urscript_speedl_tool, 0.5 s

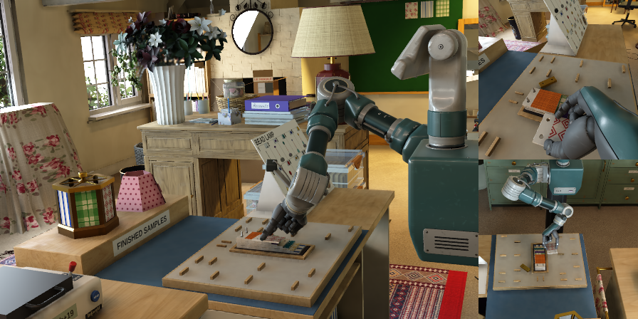R 45 505 1418, -62 77 15, 37 13 92, 25, tips 15 18 124, 15 71 126, 7 45 63, -10 42 56, -22 42 51. Camera 597, -1 21 98, 100 6 0

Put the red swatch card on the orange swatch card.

speedl(in_tool([0.077, 0.118, 0.033, -0.22, 0.02, -0.11]), a=5)
rq_move(229)
set_thumb([0.000, 0.009, -0.002])
set_index([0.000, -0.009, -0.004])
set_middle([0.000, 0.000, 0.000])
set_ring([0.000, 0.000, 0.000])
set_little([0.000, 0.000, 0.000])
